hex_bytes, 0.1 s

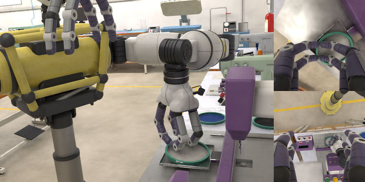R -162 97 928, 0 100 0, 42 0 91, 202, tips 29 -117 235, 29 116 235, -29 116 235, -29 -116 235. L 103 503 1024, -2 100 3, 44 4 -90, 3, tips 29 15 210, 29 -13 210, -29 -15 209, -29 14 210. Camera 599, -2 27 96, 100 9 0

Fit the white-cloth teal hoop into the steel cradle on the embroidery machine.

8007FF8008008008000008008008008008008008008008008008008007FF8038238337FC803FFF8007EB7F98008217F88007EF82C8007E27FE
